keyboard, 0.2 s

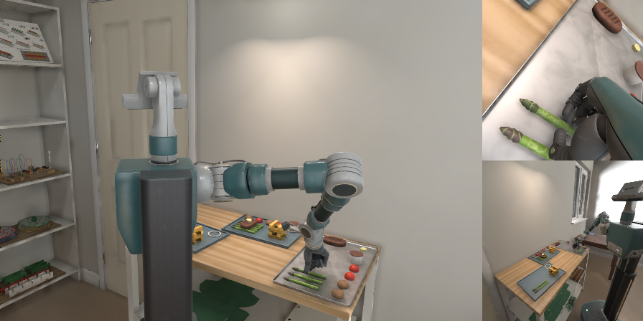R 266 679 1185, -12 98 -15, 50 19 85, 9, tips 17 30 106, 18 63 107, 6 43 74, -10 40 66, -21 39 59. Base. Camera 691, 1 22 98, 100 -3 0

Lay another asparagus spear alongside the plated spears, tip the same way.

> d1 f5
